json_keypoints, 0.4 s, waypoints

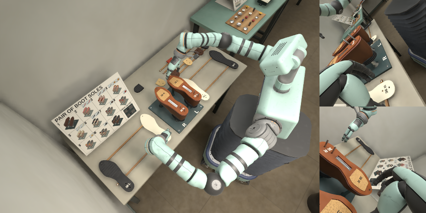R 599 54 264, 0 0 -100, 39 92 0, 45, tips 13 0 101, 12 78 101, 6 37 62. L 499 377 135, 0 0 -100, 0 100 0, 63, tips 13 -1 105, 18 -77 105, 3 -77 105. Base. Camera 382 702 1158, 20 -43 -88, -91 -41 -1
{"right": {"points": [598.7, 53.9, 383.9, 586.5, 24.1, 263.9, 611.7, 83.5, 263.9], "thumb": [12.7, 0.4, 101.1], "index": [12.4, 78.4, 101.4], "middle": [5.6, 36.6, 62.4]}, "left": {"points": [498.4, 376.8, 255.0, 498.9, 418.5, 135.1, 498.6, 335.3, 135.0], "thumb": [12.5, -1.4, 104.5], "index": [17.9, -77.2, 105.3], "middle": [3.4, -77.2, 105.4]}, "base": [0.0, 0.0, 0.000]}

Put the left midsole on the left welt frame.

{"right": {"points": [599.3, 54.1, 383.5, 587.1, 24.4, 263.5, 612.2, 83.5, 263.5], "thumb": [12.7, 0.3, 101.3], "index": [12.4, 78.4, 101.5], "middle": [5.6, 36.7, 61.7]}, "left": {"points": [498.9, 376.9, 254.7, 499.3, 418.8, 134.8, 499.0, 335.4, 134.6], "thumb": [12.6, -0.9, 104.5], "index": [17.9, -77.4, 105.3], "middle": [3.4, -77.0, 105.4]}, "base": [-0.6, 72.0, -0.213]}
